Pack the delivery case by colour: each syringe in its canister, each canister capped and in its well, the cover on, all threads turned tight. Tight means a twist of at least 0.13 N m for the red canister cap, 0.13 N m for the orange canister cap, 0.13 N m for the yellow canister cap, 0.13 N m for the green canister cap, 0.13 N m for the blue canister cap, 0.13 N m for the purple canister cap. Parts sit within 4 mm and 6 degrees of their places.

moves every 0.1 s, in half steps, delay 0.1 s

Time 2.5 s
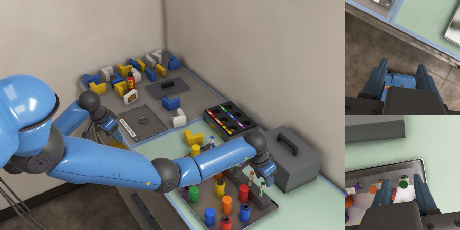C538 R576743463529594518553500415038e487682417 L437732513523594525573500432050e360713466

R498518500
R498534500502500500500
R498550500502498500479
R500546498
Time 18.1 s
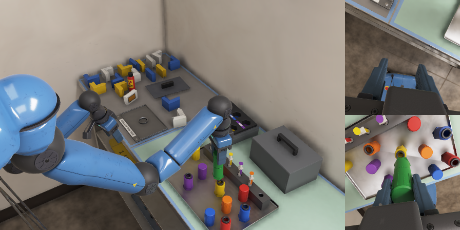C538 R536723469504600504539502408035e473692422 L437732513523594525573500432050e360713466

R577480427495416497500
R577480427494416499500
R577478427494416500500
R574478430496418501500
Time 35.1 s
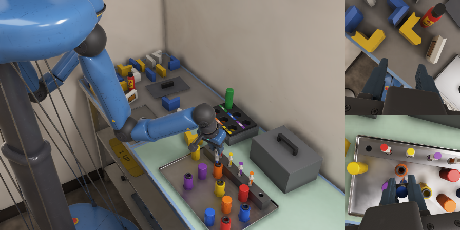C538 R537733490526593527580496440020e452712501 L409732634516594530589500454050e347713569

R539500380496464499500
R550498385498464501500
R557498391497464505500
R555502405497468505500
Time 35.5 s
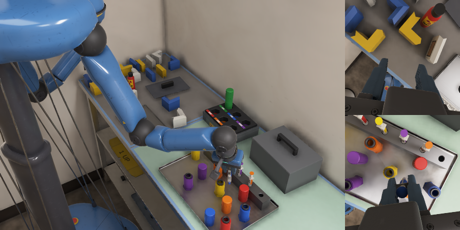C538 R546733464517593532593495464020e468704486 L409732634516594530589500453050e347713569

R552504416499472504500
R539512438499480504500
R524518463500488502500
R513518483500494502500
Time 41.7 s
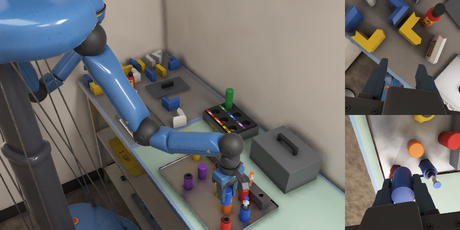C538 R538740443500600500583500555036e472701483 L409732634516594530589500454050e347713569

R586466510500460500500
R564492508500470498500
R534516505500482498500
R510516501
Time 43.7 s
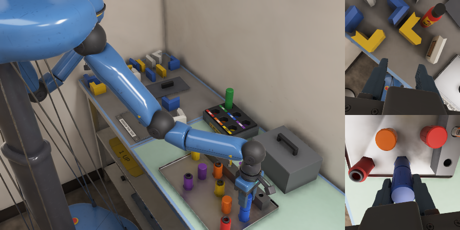C538 R557750445501600499572500570036e485691481 L409732634516594530589500454050e347713569

R500504502500598500500
R500504502500604500500
R498504501500608500500
R498504501500608500500
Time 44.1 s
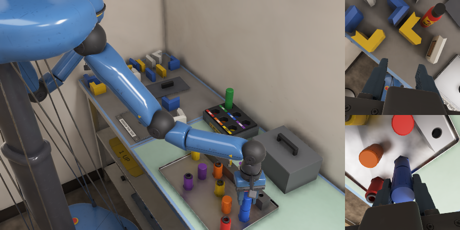C538 R557750445501600499600499497036e485691481 L409732634516594530589500454050e347713569

R500504502500608500500
R500504502502608500500
R500504502502608500500
R500504502500608500500
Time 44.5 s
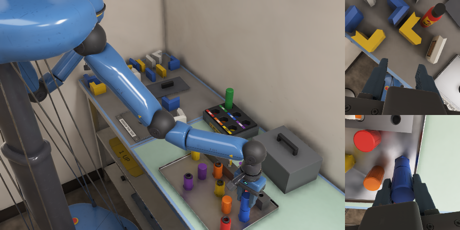C538 R556750445500600499566499425036e485691481 L409732634516594530589500454050e347713569

R500504502500608500500
R500504502500608500500
R500504502502608500500
R501504502502608500500
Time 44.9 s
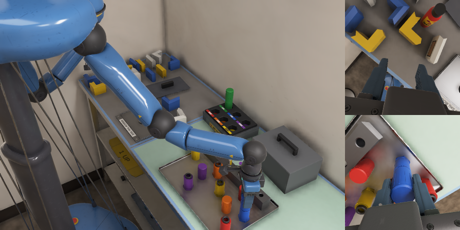C538 R556750445499600499500499400036e485691481 L409732634516594530589500454050e347713569

R501504502500608500500
R501504502500606500500
R501504502502608500500
R500504500502608500500
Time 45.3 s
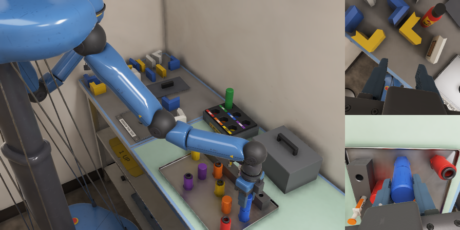C538 R557750445499600500421499439036e486690481 L409732634516594530589500454050e347713569

R500504500500608500500
R500504502500608500500
R500504500500608500500
R500504500500606498500
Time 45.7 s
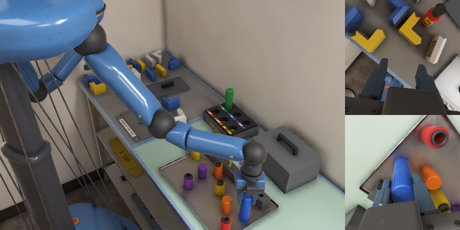C538 R557750445500600501401500516036e485691481 L409732634516594530589500454050e347713569

R500504500500602498500
R500504500500594500500
R500504500500572500500
R500504500500546500500
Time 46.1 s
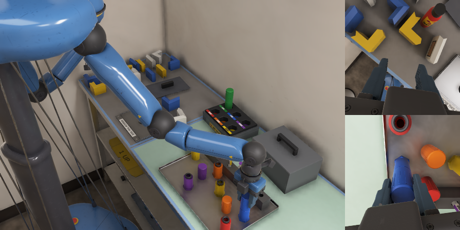C538 R557751445500600501437500577036e485691481 L409732634516594530589500454050e347713569

R500504500500522500500
hold
hold
R500486500
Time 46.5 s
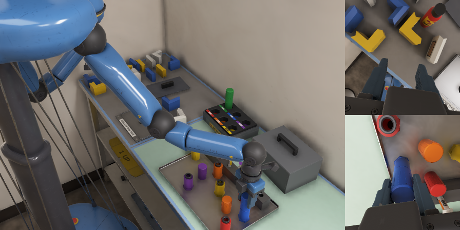C538 R557751445500600501448500586036e485691481 L409732634516594530589500454050e347713569

R500464500
R502428499497500495500
R500404500496496491500
R497400505495482488500
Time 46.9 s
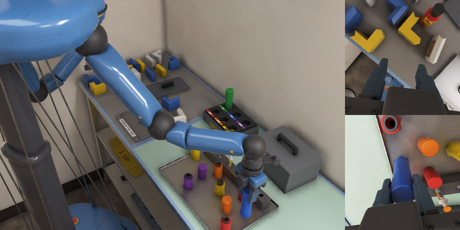C538 R557744445501600500448501586036e484692481 L409732634515594531589501454050e347713569

R498408514491464487500
R507422547487434486500
R511434585483408485500
R512456615484400492500
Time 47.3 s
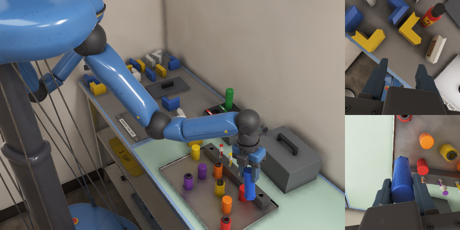C538 R558724450512599496426512567036e483694484 L409732634516594531589500454050e347713569

R513472627484400496500
R512484629484400496500
R511490629484400496500
R511492629484402498500
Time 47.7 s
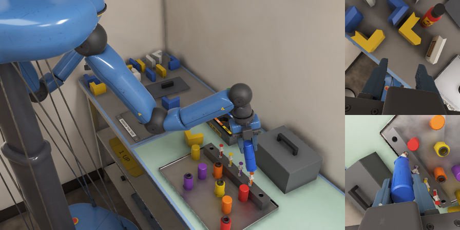C538 R561718476520598496402520495036e480699496 L409732634515594530589500454050e347713569

R511492629484404498500
R510492631484404498500
R512492631484404498500
R512490629484404500500
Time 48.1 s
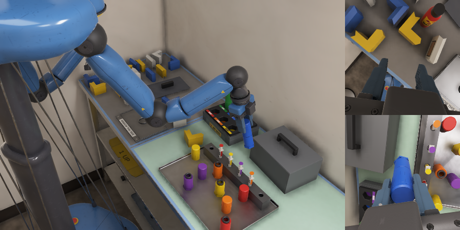C538 R563718509523597501440515422036e480700507 L409732634516594530589500454050e347713569

R511490629484404500500
R509490628484404500500
R509490628485404502500
R509494628484402504500
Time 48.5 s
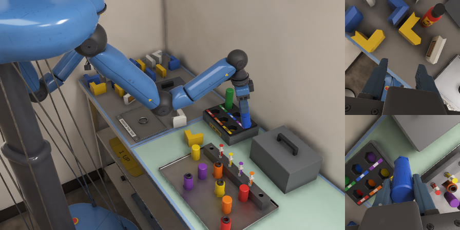C538 R566717538519598504509502400036e484696518 L409732634516594530589500454050e347713569

R509500626484400504500
R508510624483396508500
R507524617484394513500
R506546597487400511500
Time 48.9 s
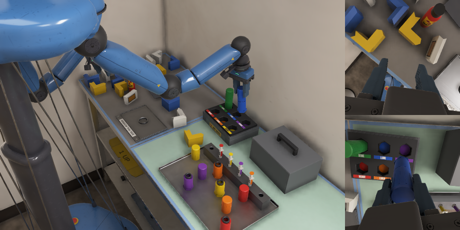C538 R568720566509600503577495436036e491687532 L409732634516594530589500454050e347713569

R504562573490412508500
R500556539494438507500
R499540512496464507500
R500518498497484503500
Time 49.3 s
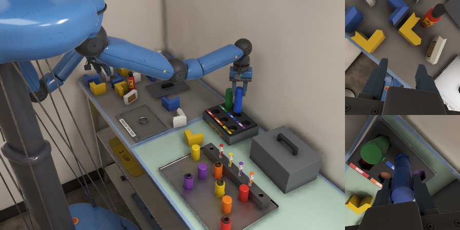C538 R569733580501600499599499489036e497676543 L409732635516594530589500454050e346713569

R499500496
hold
hold
hold
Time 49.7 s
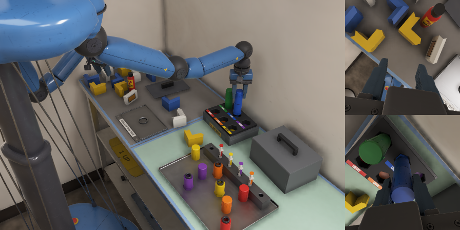C538 R569735579500600499600500493036e498673543 L409732634516594530589500454050e347713569

hold
hold
hold
hold
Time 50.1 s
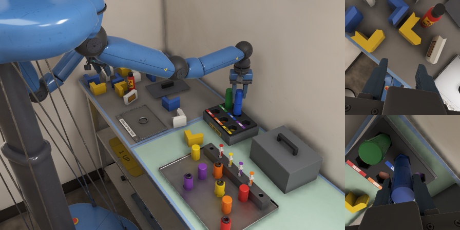C538 R569735580500600499600500493036e498674543 L409732635516594530589500454050e347713569

R499502498502504500500
R499512498502506500500
R499520498
R500522500500502500500
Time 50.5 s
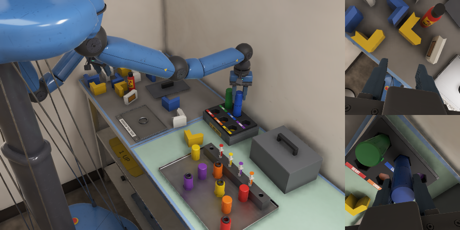C538 R569737579500600499600500490036e498674543 L409732634516594530589500454050e347713569

R500520500
R498516500500502500500
R498508500500514500500
R498498500500534500500
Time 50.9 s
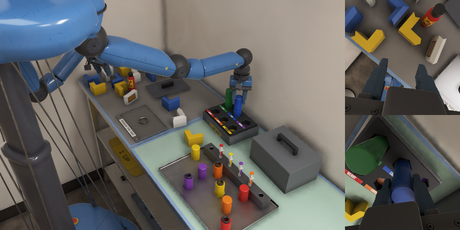C538 R569743579500600499599500488036e499672543 L409732634516594530589500454050e347713569

R498496500500562500500
R498496500500588500500
R500496500500602500500
R500496500500608500500
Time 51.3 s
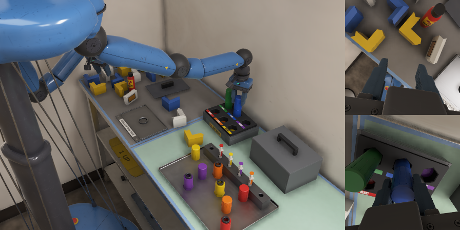C538 R569743579499600499585500447036e499671544 L409732634516594530589500454050e347713569

R500496500500612500500
R500496500500612500500
R500496500500610498500
R500496500500610498500
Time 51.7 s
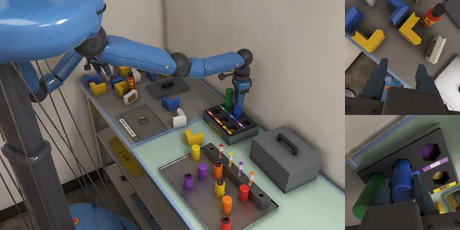C538 R569743579499600500507500400036e500670544 L409732634516594530589500454050e346713569

R500496500500610498500
R500496500500612500500
R500496500500612500500
R500496500500610498500
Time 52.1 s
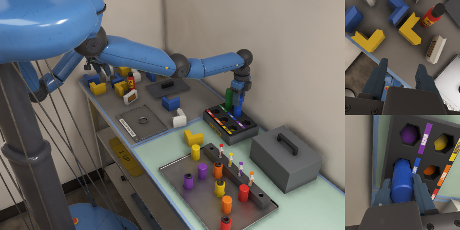C538 R569743579499600501430500429036e499671543 L409732634516594530589500454050e347713569

R500496498500606498500
R500496498500598498500
R500496498500574500500
R500496498500548500500
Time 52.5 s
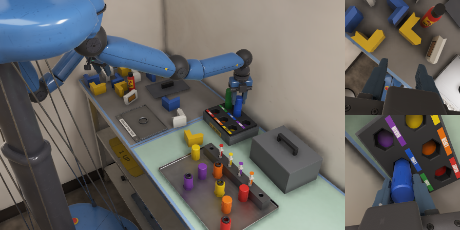C538 R569743579500600501400500496035e499673543 L409732635516594530589500454050e347713569

R500496500500526500500
hold
hold
R500496500500490498500
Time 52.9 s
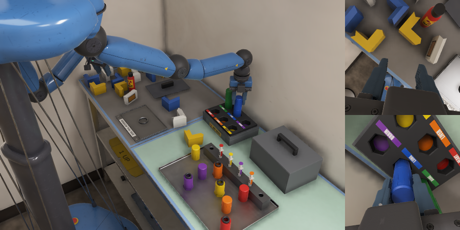C538 R569743579500600501400500510035e499672543 L409732634516594530589500454050e347713569

R500500500500476498515
R500500500500480500500
R500500500500492500500
hold
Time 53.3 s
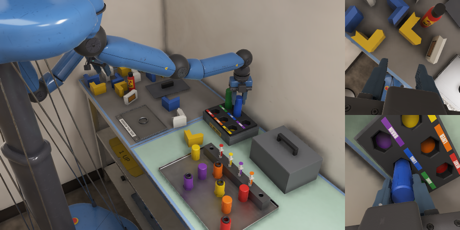C538 R569743579500600501400500498035e499672543 L409732634516594530589500454050e347713569

hold
hold
hold
hold
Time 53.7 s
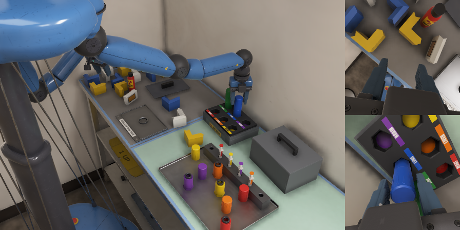C538 R569743579500600501400500498048e499672543 L409732634516594530589500454050e347713569

hold
hold
R500496498
R500486498
R498470500
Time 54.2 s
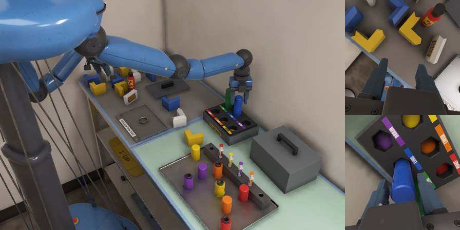C538 R569743579500600501400500497050e499672543 L409732634516594530589500454050e347713569

R498452500498498500500
R499440498498494500488
R494446484496480499500
R488462468494462500500
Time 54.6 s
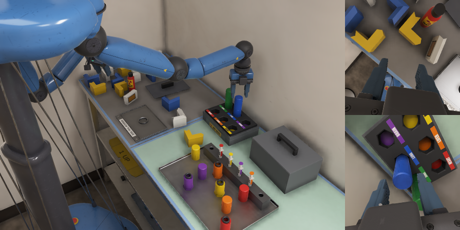C538 R569732579501600500400501493050e498674543 L409732634516594530589500454050e347713569

R479482445490444499500
R472498425488432497500
R465514411489424495500
R463520404487418493500
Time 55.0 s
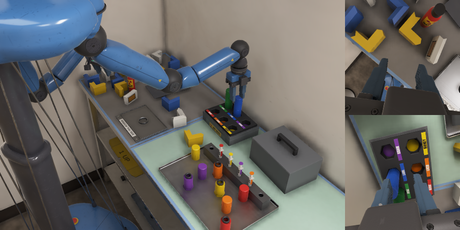C538 R564729566504600494413501450038e492684537 L409732634516594530589500454050e347713569

R461522401488416489500
R461524401491416487500
R461524401493416488500
R463522404495416488500
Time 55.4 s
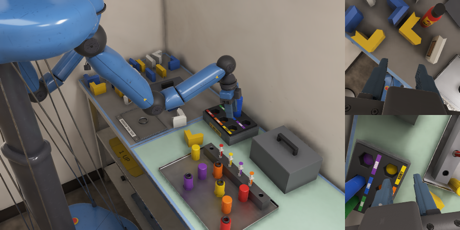C538 R556734544518598494460501408038e476701525 L409732634516594530589500454050e347713569

R464522406495418486500
R466522409498420485500
R466520415501424488500
R469518426502432490500
